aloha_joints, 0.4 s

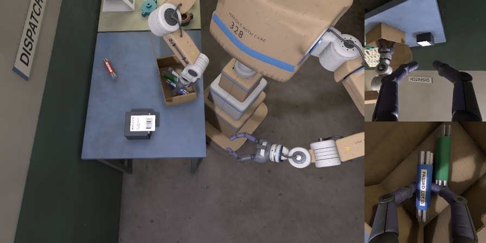R joints 99 -5 -131 102 -68 1 4, 328 -189 33, 5 -34 -94, -99 -16 0, 20, tips 0 -22 146, 0 15 144. L joints 89 69 -102 110 -19 21 -19, 442 202 231, 34 -82 -46, 93 37 0, 28, tips 0 23 146, 0 -22 146. Torso joints 540. Base. Camera 705 216 1101, -23 -23 -95, -66 75 -3
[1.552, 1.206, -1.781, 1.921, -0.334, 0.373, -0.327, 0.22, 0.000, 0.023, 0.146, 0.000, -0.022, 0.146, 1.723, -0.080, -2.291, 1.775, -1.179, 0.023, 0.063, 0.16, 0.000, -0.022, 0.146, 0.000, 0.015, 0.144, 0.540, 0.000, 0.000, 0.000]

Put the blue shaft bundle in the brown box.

[1.553, 1.202, -1.780, 1.918, -0.335, 0.373, -0.325, 0.22, 0.000, 0.023, 0.146, 0.000, -0.022, 0.146, 1.696, -0.083, -2.306, 1.744, -1.166, 0.009, 0.046, 0.04, 0.000, 0.005, 0.134, 0.000, -0.014, 0.129, 0.540, 0.000, 0.000, 0.000]
